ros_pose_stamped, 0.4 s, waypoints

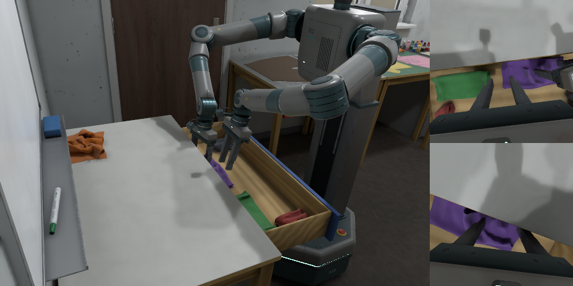R 592 -99 672, 10 2 -99, 21 -98 0, 90. L 574 99 782, 24 0 -97, 0 -100 0, 46. Base. Camera 1106 1020 1469, -40 -77 -49, -90 44 5
right_pose: {position: {x: 0.5920, y: -0.0987, z: 0.6717}, orientation: {x: -0.993, y: -0.103, z: -0.053, w: 0.006}}
right_gripper: {position: 0.0904}
left_pose: {position: {x: 0.5740, y: 0.0986, z: 0.7821}, orientation: {x: 0.992, y: 0.000, z: 0.122, w: 0.002}}
left_gripper: {position: 0.0456}
base: {forward: 0.0000, left: 0.0000, turn_left: 0.000}

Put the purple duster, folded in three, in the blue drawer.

right_pose: {position: {x: 0.5895, y: -0.0904, z: 0.6696}, orientation: {x: -0.993, y: -0.103, z: -0.052, w: 0.006}}
right_gripper: {position: 0.1010}
left_pose: {position: {x: 0.5742, y: 0.0986, z: 0.7819}, orientation: {x: 0.992, y: 0.000, z: 0.122, w: 0.002}}
